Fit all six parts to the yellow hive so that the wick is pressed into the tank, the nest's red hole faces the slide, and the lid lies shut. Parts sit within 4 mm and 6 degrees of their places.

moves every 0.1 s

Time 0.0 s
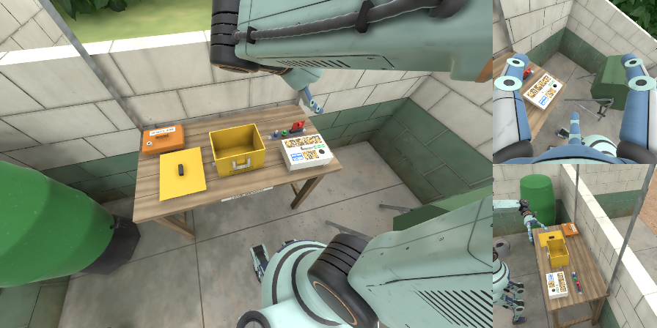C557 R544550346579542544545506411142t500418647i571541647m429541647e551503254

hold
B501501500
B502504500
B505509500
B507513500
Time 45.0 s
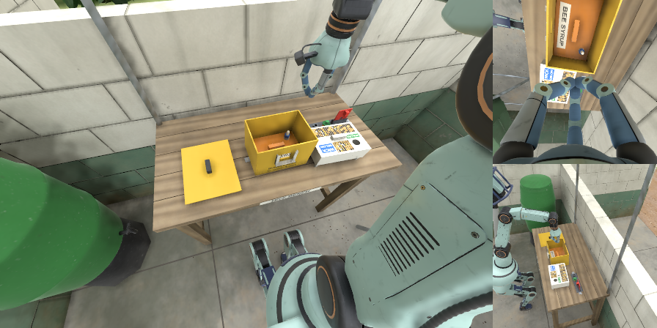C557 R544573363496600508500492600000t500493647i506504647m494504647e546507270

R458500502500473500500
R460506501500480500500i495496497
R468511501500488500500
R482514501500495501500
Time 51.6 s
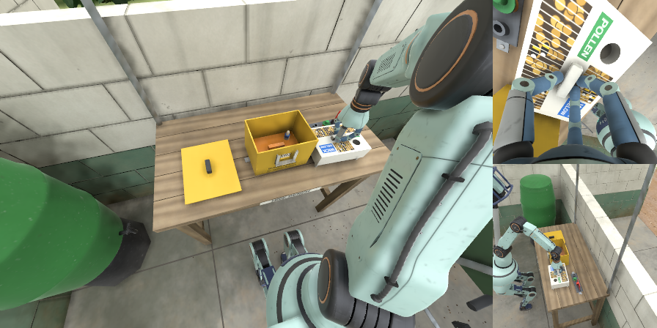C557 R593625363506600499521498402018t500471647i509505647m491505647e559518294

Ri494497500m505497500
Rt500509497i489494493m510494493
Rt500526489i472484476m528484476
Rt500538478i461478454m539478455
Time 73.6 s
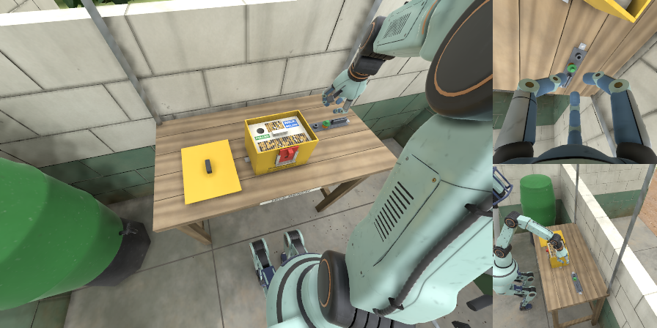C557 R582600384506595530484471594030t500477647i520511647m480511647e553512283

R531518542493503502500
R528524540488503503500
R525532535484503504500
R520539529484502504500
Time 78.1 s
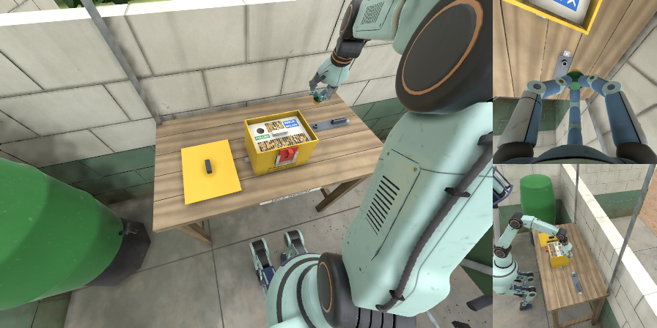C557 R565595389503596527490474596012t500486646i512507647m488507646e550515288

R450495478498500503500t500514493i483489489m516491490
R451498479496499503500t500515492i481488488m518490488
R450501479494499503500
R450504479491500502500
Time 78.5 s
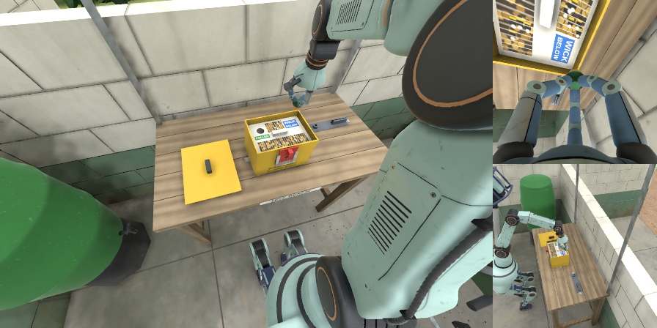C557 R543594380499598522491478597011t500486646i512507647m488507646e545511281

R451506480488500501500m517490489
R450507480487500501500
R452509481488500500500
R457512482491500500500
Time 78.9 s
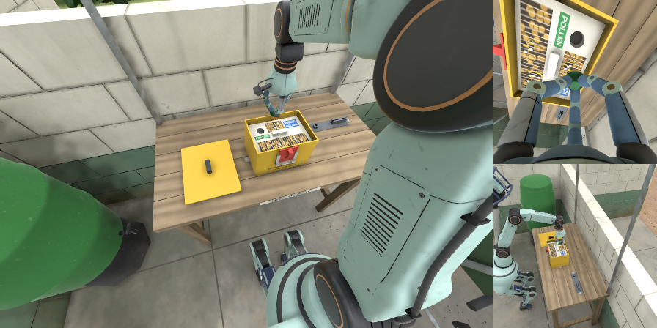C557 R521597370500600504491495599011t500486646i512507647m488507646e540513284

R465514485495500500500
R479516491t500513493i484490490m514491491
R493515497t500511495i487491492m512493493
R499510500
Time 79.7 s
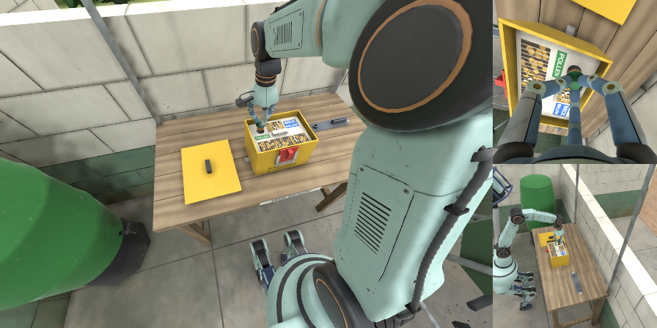C557 R511604366500600500491500600012t500486647i512507647m488507646e537515286

R501502500
R500504500499500500500
R500506499
R501506499
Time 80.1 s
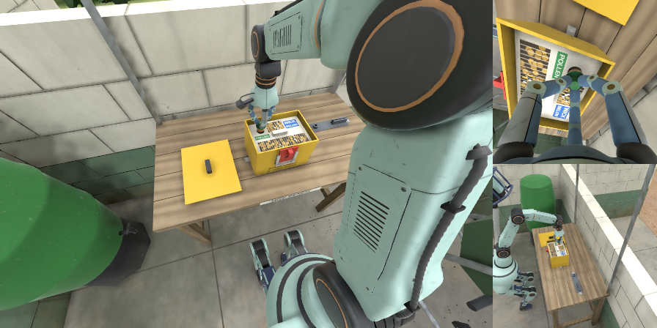C557 R511606365500600499491501600012t500486647i512507647m488507646e537515287

R501505500
R500505500
R500506500
R500506500
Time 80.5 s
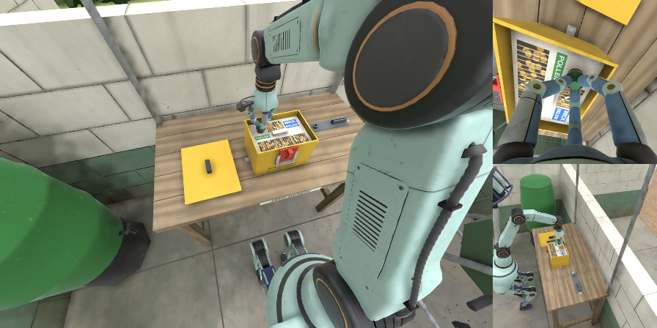C557 R512609365500600499491501600012t500486647i512507647m488507646e537515288

R500506500
R500505500
R500505500
R500506500
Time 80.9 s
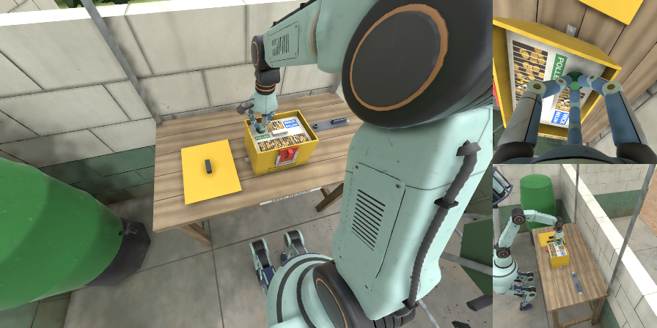C557 R512611365500600499491501600012t500486647i512507647m488507646e537516288

R500506500
R500504500
hold
hold
Rt500508496i490494495m508495495
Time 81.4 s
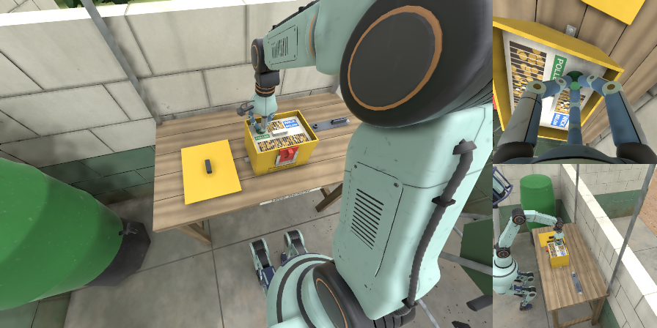C557 R512613365500600499491501600012t500486647i512507647m488507646e537516289

R500500500t500502499i497498499m502498499
Rt500499500i501501500m499501500
Rt500497500i503501500m497502500
R500500500t500495500i505502500m496503500
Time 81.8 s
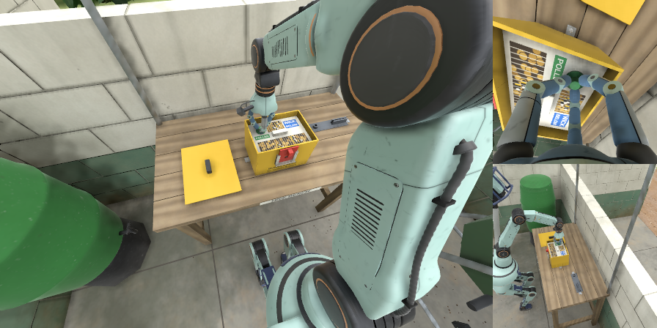C557 R512613365500600499491501600016t500484647i514508647m486508646e537516289

R500498500t500492500i507504500m493504500
R500490500t500494500i505503500m495503500
R499480499501498500500t500496500i504503500m496502500
R494470497504494501500t500489500i510506500m490506500
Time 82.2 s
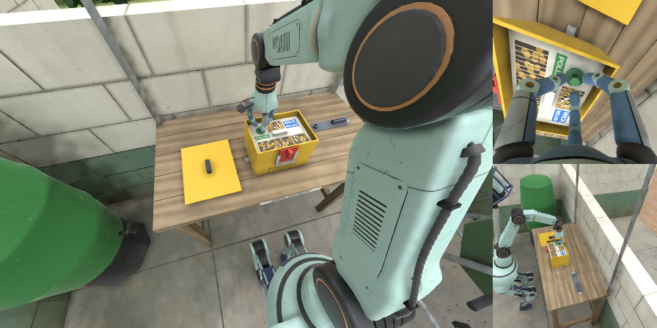C557 R511608365500600500490500599029t500477647i520511647m480511646e537515287

R488466494509488501500
R480476489512482502500
R473489486514477502500
R471501486513475501500
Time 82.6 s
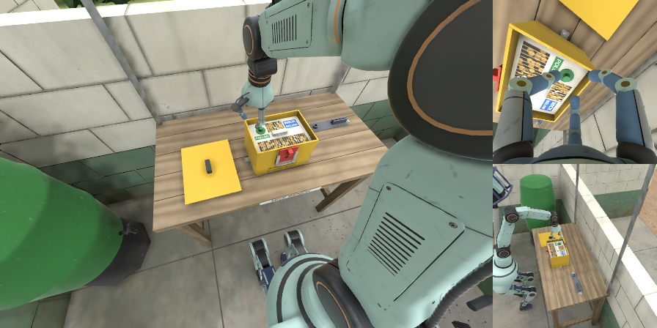C557 R503598362495599516465483592050t500467647i528516647m472516646e539509275

R470508486511473501500
R470514486508471499500
R470517486506471497500
R469519486504471496500
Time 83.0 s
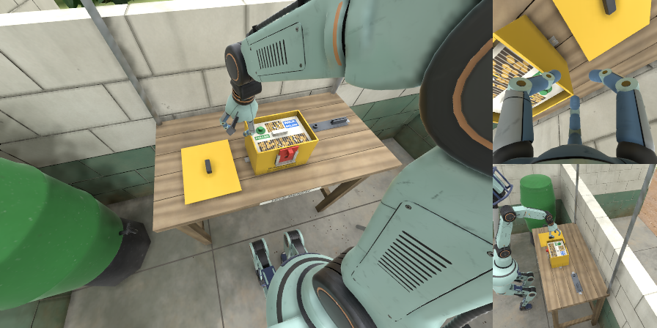C557 R490603356488596525431473567050t500467647i529517647m471517646e539508271

R469520486504470496500
R471520487504471496500
R471520487503471496500
R470521487502470496500
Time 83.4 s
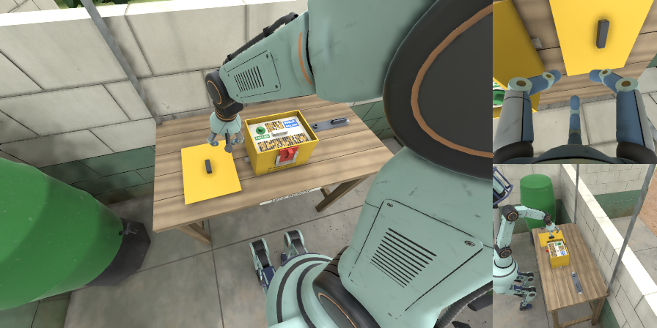C557 R476612350483596524407476528050t500467647i529517647m471517646e535510275

R470521487501471497500
R470521487500471500500
R469522487498471502500
R471524488498477503500
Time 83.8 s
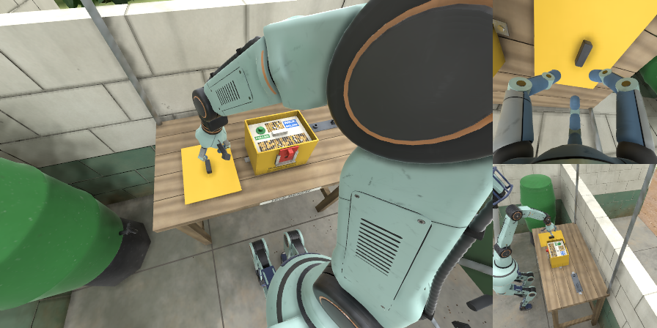C557 R462622344476596515404478485050t500467647i529517647m471517646e528514280

R476524490498485503500
R486521493499492503500
R495516497
R500509499
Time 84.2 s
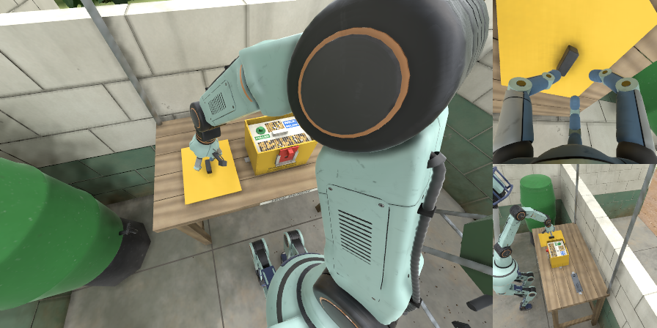C557 R456631340471595510407474472050t500467647i529517647m471517646e523518285

R501503500
hold
hold
R500506500
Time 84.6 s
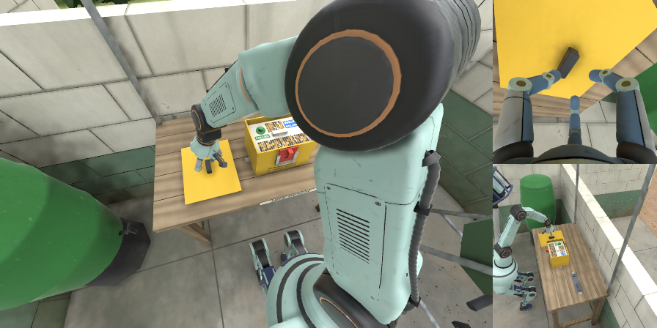C557 R456632340470595510407474472050t500467647i529517647m471517646e523518285

R500513499499500499500
R500517499
R500518499
R500515500
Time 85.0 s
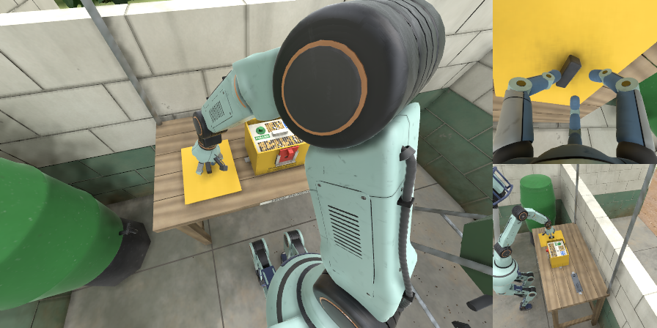C557 R456638340471595509407475472050t500467647i529517647m471517646e520520288

R500512500t500506500i495497500m504498500
R500507500
Rt500506500i495497500m504498500
Rt500500499i495497500m504497500
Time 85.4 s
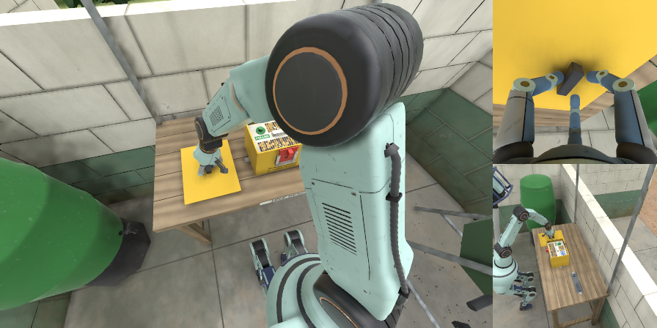C557 R456642340471595509407475473041t500472647i525514647m475515646e519522289

Rt500498500i495497500m504497500
Rt500498500i495497500m504497500
Ri495497499m504498500
Ri495497499m504498500
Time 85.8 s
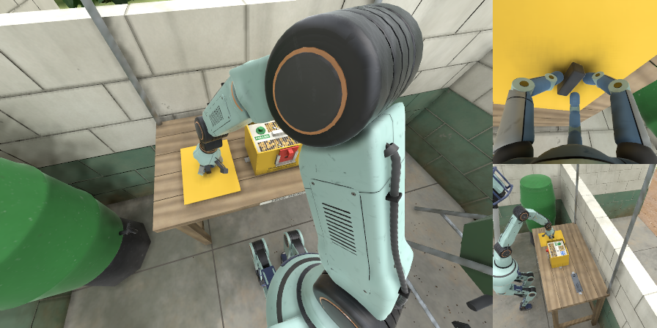C557 R456642340471595509407475473034t500471647i519511647m479512646e519522289

Ri495497500m504498500
Rm504498500
Ri496498500m504498500
Ri495497500m504498500
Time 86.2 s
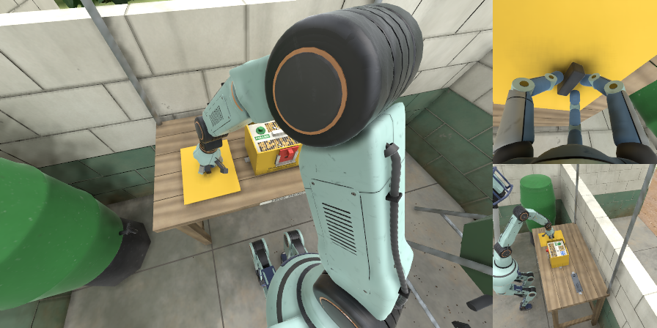C557 R456642340471595509407475473027t500471647i514508647m483510647e519522289

Ri495497500m504497500
Ri498498500m504497500
Ri500500499m504497500
Rm505497500
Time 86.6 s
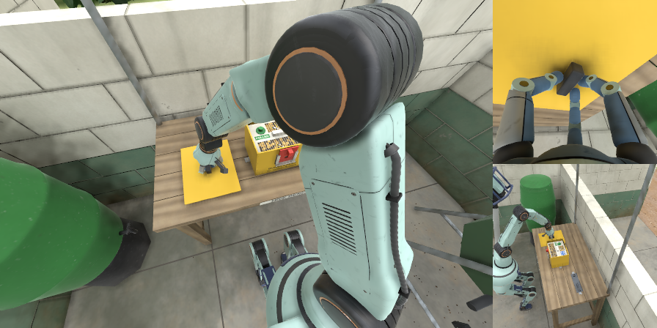C557 R456642340471595509407475473022t500471647i511507647m487507647e519522289

Rm505497500
Ri501500500m505497499
Rm506496499
Rm506496499
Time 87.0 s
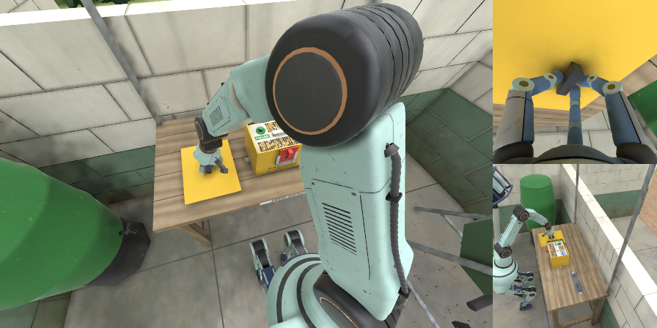C557 R456641340471595509407475473020t500470647i512507646m491506647e519522289

Rt500509497i491495495m511493493
Rt500525489i473484480m527484476
Rt500537478i462478461m537477456
Rt500539476i463478458m537476452
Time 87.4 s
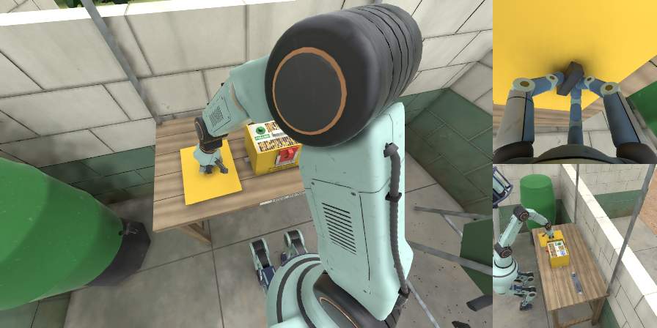C557 R456642340471595509407475473010t500474645i507504644m497504645e519522289

R500498500t500538476i463478458m537476453
R500489500t500537477i464478459
R500477500
R502462501i464479460
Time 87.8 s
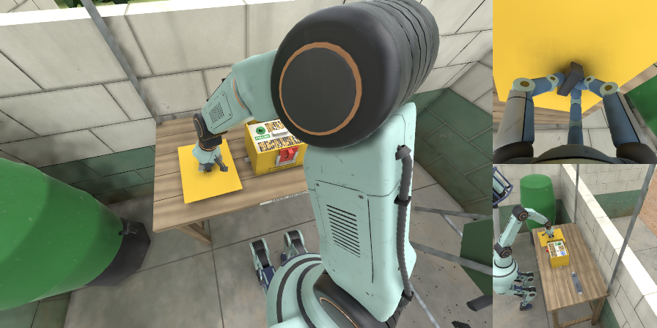C557 R456637340471595509407475473009t500474645i506504643m497504644e521520287

R504450501
R508446502
R511447504500501500500
R516448506500506500500
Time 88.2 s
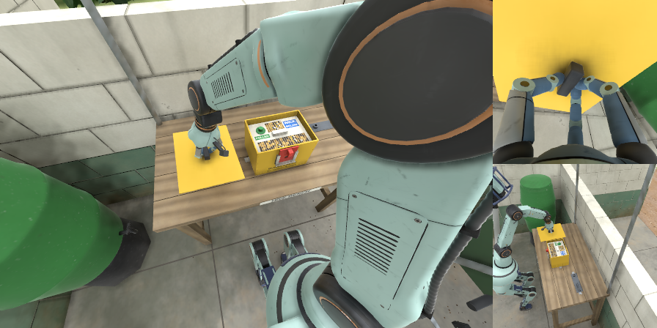C557 R459614341471595510407474473009t500474645i506504643m497504644e530513279

R521450507500512500500
R527454508500520500500
R531458510501527499500
R536465512501531499500
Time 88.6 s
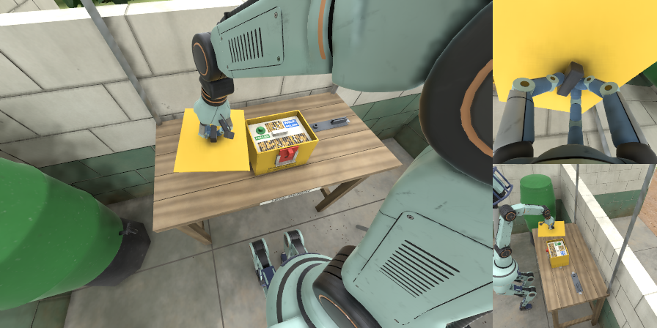C557 R470594345475595518403475500009t500474645i506504643m497504644e539507269

R541472513501531499500
R545479515500532499500
R546484516500532499500
R547490516501532499500
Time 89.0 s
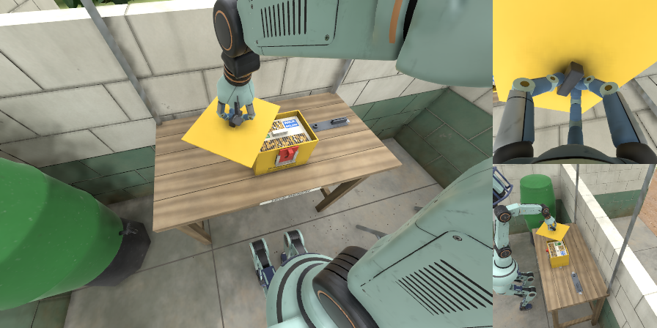C557 R490584351487595527414475545009t500474645i506504643m497504644e544505262

R549494516501532498500
R550498517500532498500
R548502517500532499500
R548508517500530499500
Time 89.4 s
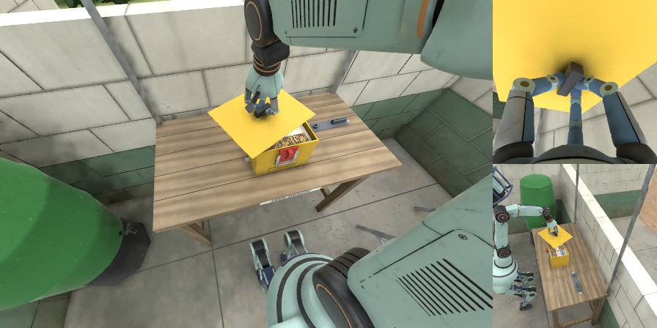C557 R511583359502595530444476579009t500474645i506504643m497504644e545505261

R546513517500527498500
R534523512500519499500
R521530508500511499500
R511527504500505499500
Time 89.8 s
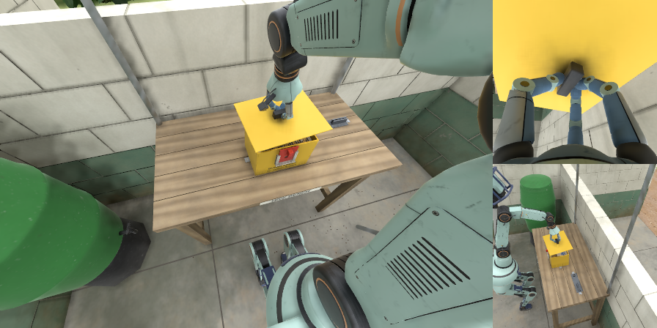C557 R527592364512595528470477593009t500474645i506504643m497504644e544506267

R503520501
R500511499
hold
hold
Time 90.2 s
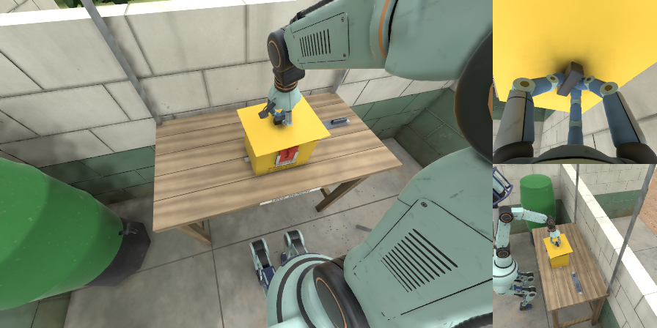C557 R528597364513595528471477593009t500474645i506504643m497504644e543507268

R500499500500501500500
hold
R500500500500500500500
hold
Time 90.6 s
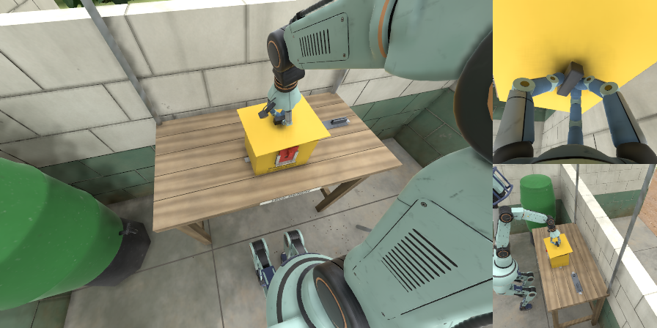C557 R528597364513595528472477593009t500474645i506504643m497504644e543507268

R501505499499502499500
R502510499498505499500
R501511500498504499500
R500509500
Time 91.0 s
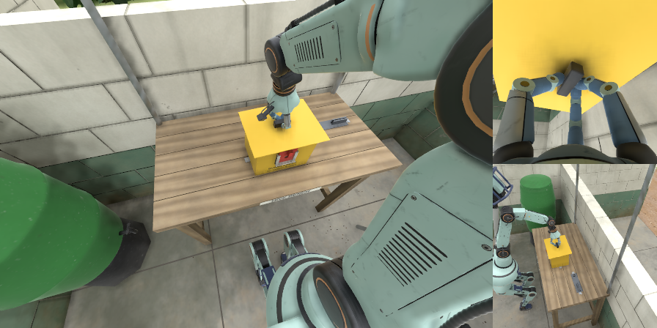C557 R529601364516596525476479595009t500474645i506504643m497504644e543508271

R498506497
R498503495
R499503497498500501500
R500506500497500502500
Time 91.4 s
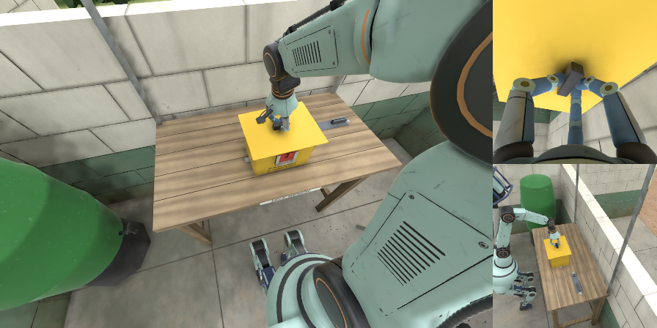C557 R528604363515596523476481595009t500474645i506504643m497504645e542508271

R501507501496500501500
R501505501497500501500
R501503501
hold
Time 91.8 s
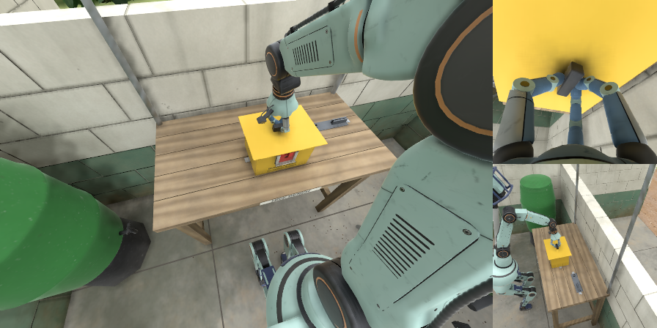C557 R528606364513597520476484596009t500474645i506504643m497504644e542509274

R500501500
hold
Rt500529484i470483472m531480468
Rt500511496i488493492m512492491
Rt500499500i501500500m499500500
Rt500497500i502501500m498501500
R500501500t500496500i504502500m496502500
Rt500487501i516509502m480510501
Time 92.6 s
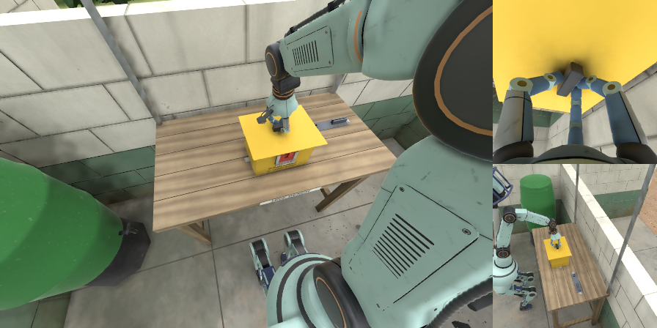C557 R528606364514597520476484596017t500470645i510506644m494507645e542509274

R500499500t500485501i517509502m475512500
R500492500t500484501i515508502
R500485499t500485500i511506501m488506500
R501477497501500501500t500488500i514508501m488506501
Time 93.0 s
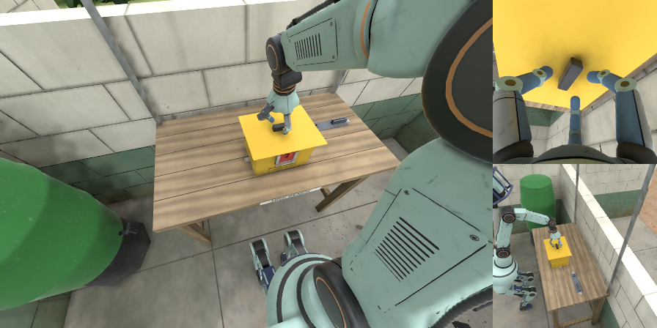C557 R528601363513597520476483596060t500452646i527516646m471518646e542508273

R502472493501499503500t500497500
R504468484502499506500t500504501
R505466477504499508500t500509500
R505467474504499508500
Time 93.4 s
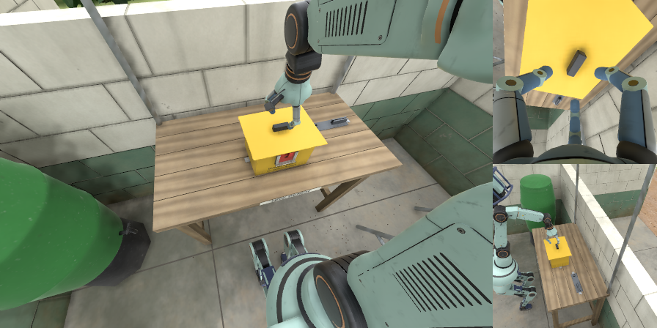C557 R530587356504597525476476594071t500455646i537521646m463521647e546505260

R505471475504499508500
R503479482503499507500t500501500
R502487489502499504500
R501495495500500502500
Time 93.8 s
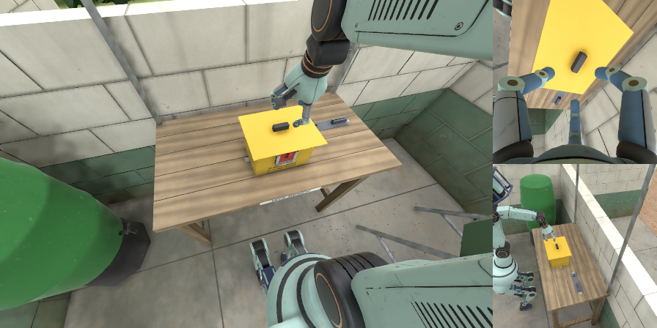C557 R531578349495596529477470593070t500457646i537521646m463522647e548503246

hold
hold
R500500501
hold
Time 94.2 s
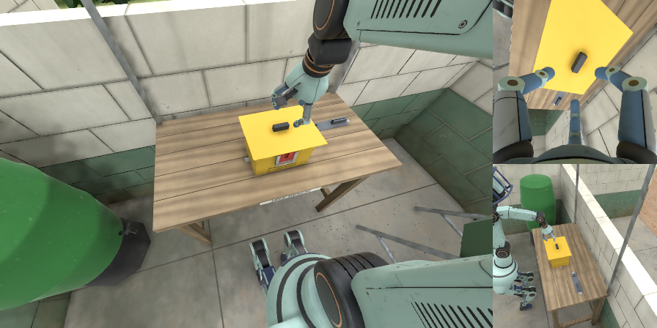C557 R531578349495596529478471593070t500457646i537521646m463522647e548503246

hold
hold
hold
hold
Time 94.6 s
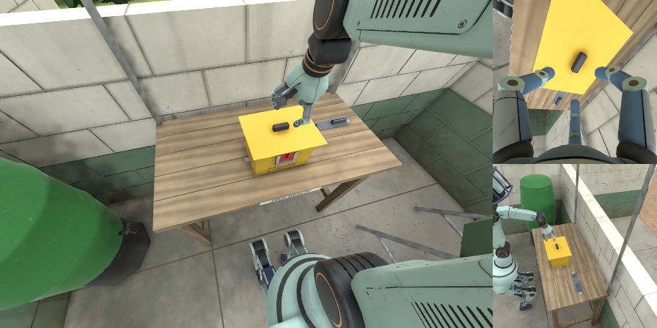C557 R531578349495596529478471593070t500457646i537521646m463522647e548503246

hold
hold
hold
hold
